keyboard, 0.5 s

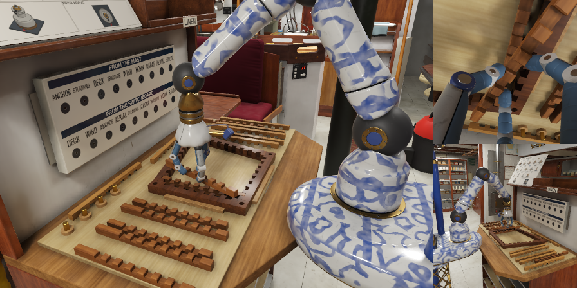R -63 411 701, 2 100 5, -64 5 -76, 36, tips 0 -8 148, 29 19 145, -30 18 147. Base. Camera 487, -1 43 90, 100 2 0

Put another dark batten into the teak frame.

> d8 f9 w23 i1 q15 x15
